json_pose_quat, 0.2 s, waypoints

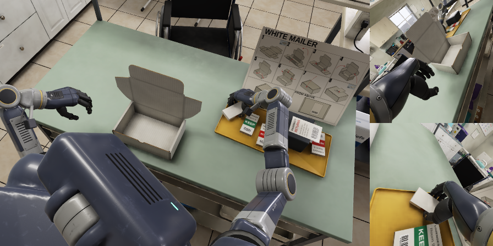R 694 -105 871, 1 10 -100, 55 83 8, 45, tips 16 18 124, 21 77 125, 4 77 125, -13 77 122, -27 76 109. L 364 387 995, 20 -17 -97, -74 62 -26, 33, tips 15 -22 124, 21 -71 125, 4 -71 125, -13 -71 122, -27 -73 109. Base. Camera 11 -109 1753, 51 17 -84, 37 -93 4
{"right": {"position": [0.694, -0.105, 0.871], "rotation": [0.011, -0.284, -0.957, -0.048], "gripper": 0.045, "thumb": [0.016, 0.018, 0.124], "index": [0.021, 0.077, 0.125], "middle": [0.004, 0.077, 0.125], "ring": [-0.013, 0.077, 0.122], "little": [-0.027, 0.076, 0.109]}, "left": {"position": [0.364, 0.387, 0.995], "rotation": [0.054, -0.422, 0.897, -0.118], "gripper": 0.033, "thumb": [0.015, -0.022, 0.124], "index": [0.021, -0.071, 0.125], "middle": [0.004, -0.071, 0.125], "ring": [-0.013, -0.071, 0.122], "little": [-0.027, -0.073, 0.109]}, "base": [0.000, 0.000, 0.000]}

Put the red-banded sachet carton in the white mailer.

{"right": {"position": [0.694, -0.105, 0.872], "gripper": 0.030, "thumb": [0.016, 0.034, 0.121], "index": [0.021, 0.067, 0.123], "middle": [0.004, 0.072, 0.124], "ring": [-0.013, 0.074, 0.122], "little": [-0.027, 0.074, 0.109]}, "left": {"rotation": [0.055, -0.422, 0.897, -0.118]}}
